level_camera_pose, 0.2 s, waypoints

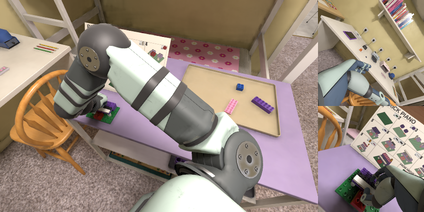R -272 542 398, -25 96 8, 31 0 95, 12, tips 14 22 90, 14 55 92, 5 37 57, -8 35 51. L -505 332 37, -16 -9 98, 94 -31 12, 81, tips 13 10 103, 18 -89 104, 3 -89 105, -11 -90 102. Base. Head -47 53. Camera 589, 0 80 60, 100 0 0
R432636349475596508531500595012t500500500i500500500m500500500r500500500 L374583259484491598594469512081t500500500i500500500m500500500r500500500 B500500500 E500500

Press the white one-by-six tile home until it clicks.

R432634350496600502531499595013i500501500m500500504r500499504 B500500501 E501500
